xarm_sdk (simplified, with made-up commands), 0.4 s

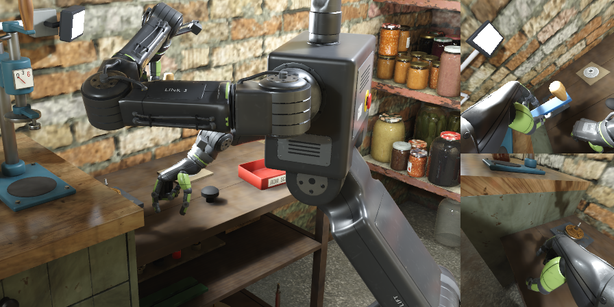R 392 -9 72, -9 43 -90, 98 20 0, 32, tips 15 14 124, 15 80 125, 7 44 74, -10 40 66, -21 39 59. L 462 -41 358, 1 0 -100, -89 45 -1, 6, tips 15 -32 124, 16 -62 125, 7 -45 63, -10 -43 56, -22 -42 51. Base. Camera -222 1167 750, 33 -87 -37, -93 -36 1
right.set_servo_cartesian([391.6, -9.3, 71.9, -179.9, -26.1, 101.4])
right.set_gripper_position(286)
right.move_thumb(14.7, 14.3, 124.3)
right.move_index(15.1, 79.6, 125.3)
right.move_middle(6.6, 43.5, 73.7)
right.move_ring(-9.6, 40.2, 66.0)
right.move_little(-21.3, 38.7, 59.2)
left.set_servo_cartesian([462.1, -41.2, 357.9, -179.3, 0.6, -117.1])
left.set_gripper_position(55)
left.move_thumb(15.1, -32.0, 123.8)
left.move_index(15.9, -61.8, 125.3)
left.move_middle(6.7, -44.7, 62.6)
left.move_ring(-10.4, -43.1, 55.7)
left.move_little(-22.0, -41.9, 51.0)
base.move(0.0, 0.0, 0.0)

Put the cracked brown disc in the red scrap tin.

right.set_servo_cartesian([475.3, -34.7, 91.1, -180.1, -26.1, 85.7])
right.set_gripper_position(288)
right.move_thumb(14.8, 13.6, 124.3)
right.move_middle(6.6, 43.5, 72.9)
right.move_little(-21.1, 38.6, 59.2)
left.set_servo_cartesian([420.0, -17.3, 423.7, -179.9, -0.8, -117.1])
left.set_gripper_position(0)
left.move_thumb(20.3, -71.3, 102.3)
left.move_index(23.8, -19.9, 100.4)
left.move_middle(6.7, -44.8, 62.5)
left.move_ring(-10.6, -43.5, 55.5)
left.move_little(-21.4, -41.1, 51.3)
